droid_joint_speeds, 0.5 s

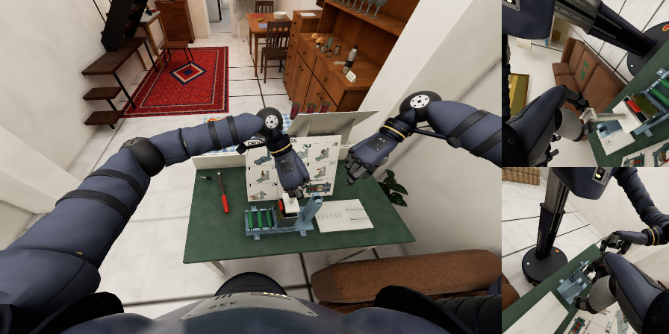R joints 88 71 -91 97 128 -92 -86, 402 -328 1111, -13 -2 -99, -40 92 4, 31, tips 15 15 124, 15 79 126, 6 43 74, -10 40 66, -21 39 59. L joints 74 7 -80 86 112 -76 -113, 395 -146 1080, 11 -51 -86, 99 8 8, 19, tips 14 -29 124, 23 -62 125, 6 -63 125, -10 -43 56, -22 -42 51. Torso joints 820. Base. Head -1 52. Camera 126 -2 1525, 62 -1 -78, -2 -100 0

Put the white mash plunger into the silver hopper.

[0.00, 0.00, 0.00, 0.00, 0.00, 0.00, 0.00, 0.67, 0.000, 0.000, 0.000, 0.000, 0.000, 0.000, 0.000, 0.000, 0.000, 0.000, 0.000, 0.000, 0.000, 0.000, 0.000, -0.08, 0.07, -0.01, 0.06, -0.02, 0.04, -0.04, 0.96, 0.000, 0.000, 0.000, 0.000, 0.000, 0.000, 0.000, 0.000, 0.000, 0.000, 0.000, 0.000, 0.000, 0.000, 0.000, 0.000, 0.000, 0.000, 0.000, 0.00, 0.00]
